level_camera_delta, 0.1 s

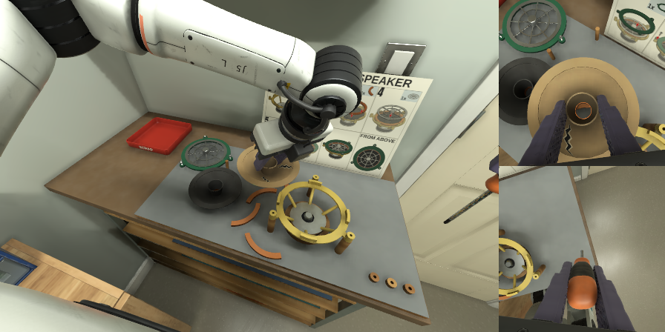R 367 184 178, 0 100 0, 72 0 -69, 29. L 46 317 332, -18 88 43, 92 -1 40, 43. Base. Head 15 45. Camera 477, 0 71 71, 100 0 0

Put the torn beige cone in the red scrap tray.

R500500500500500500490 L455508535500500500497 B500500500
